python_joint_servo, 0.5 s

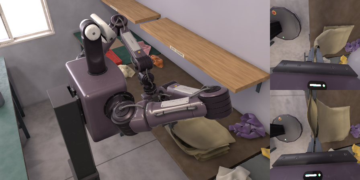R joints 112 37 -121 136 -55 -13 95, 349 -76 250, 23 19 -95, 97 -5 22, 4. L joints 111 35 -119 133 -56 -11 88, 358 69 249, 20 -19 -96, 97 -5 22, 6. Torso joints 835. Base. Camera -180 -855 1176, 33 73 -59, 89 -45 -7
right.servo_j([1.956, 0.639, -2.112, 2.373, -0.961, -0.236, 1.662])
right.gripper.move(0.004)
left.servo_j([1.933, 0.617, -2.084, 2.319, -0.970, -0.192, 1.539])
left.gripper.move(0.006)
torso.move(0.835)
base.move(0.000, 0.000, 0.000)

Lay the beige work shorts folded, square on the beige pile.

right.servo_j([1.956, 0.639, -2.112, 2.371, -0.961, -0.232, 1.662])
right.gripper.move(0.000)
left.servo_j([1.933, 0.617, -2.084, 2.318, -0.971, -0.191, 1.540])
left.gripper.move(0.007)
base.move(-0.009, 0.000, 0.000)
